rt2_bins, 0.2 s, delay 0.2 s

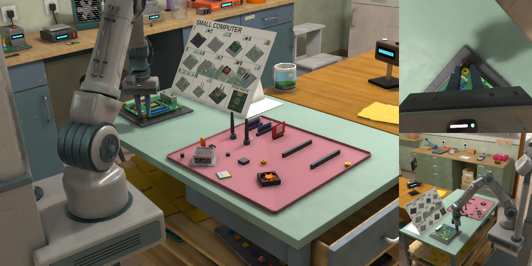R 387 374 37, 0 0 -100, -75 66 0, 19. Base. Camera -265 -983 626, 49 77 -41, 83 -56 -6

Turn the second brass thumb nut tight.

0 128 128 129 128 128 62 255 128 128 128
